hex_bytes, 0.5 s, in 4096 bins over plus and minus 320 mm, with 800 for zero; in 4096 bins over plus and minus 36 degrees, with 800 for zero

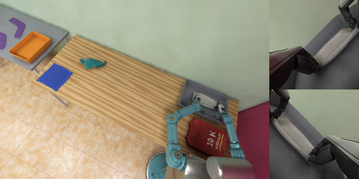R 930 1257 433, 8 96 28, 28 -29 92, 0, tips 16 36 125, 21 51 126, 2 49 125. L 739 1258 517, 15 96 25, -49 29 -82, 1, tips 15 -38 126, 20 -54 126, 3 -54 126. Base. Camera 1296, 7 90 44, 100 -8 0

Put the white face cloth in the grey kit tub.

8037E081585980E805FFF80080080080080080080080080080382581C7AA800800FFF800800800800800800800800800800800800
